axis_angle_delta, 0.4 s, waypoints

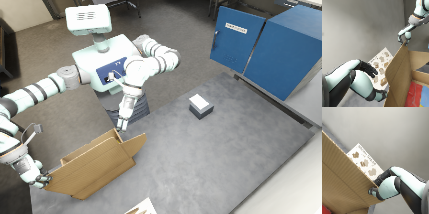R 550 -409 397, 0 0 -100, 100 0 0, 0, tips 13 33 104, 17 42 105, 5 43 105. L 524 -124 437, -16 -41 -90, -88 47 -5, 45, tips 13 -11 104, 18 -68 106, 3 -68 105. Base. Camera 884 -138 925, -54 28 -79, 54 84 -7

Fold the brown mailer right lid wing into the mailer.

right position: 0.0 0.0 0.0; thumb: 0.5 2.7 -1.4; index: -0.2 -2.0 -1.0; middle: 0.0 -1.0 -0.6
left position: -1.1 2.3 -0.3; rotation: 0.46 -0.29 -0.84 16.0; gripper: 5.1; thumb: 0.0 0.3 0.0; index: 0.0 -0.2 0.0; middle: 0.0 -0.2 0.0
base: 0.0 0.0 0.0
